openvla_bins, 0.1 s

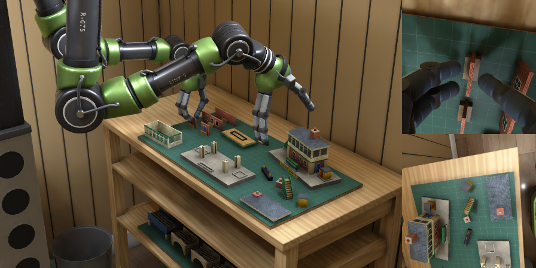R 194 -32 1427, 32 86 40, -81 46 -36, 126, tips 0 -75 146, 12 74 147, -12 74 147. L -28 -61 1985, -4 92 39, 79 -21 58, 17, tips 0 18 145, 12 -16 146, -12 -16 146. Base. Camera 862, -1 -90 -44

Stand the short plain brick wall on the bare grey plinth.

128 128 128 128 128 128 255 128 128 128 128 128 128 128 128 128 128 128 128 128 128 128 25 128 125 128 128 131 128 128 131 128 128 128 128
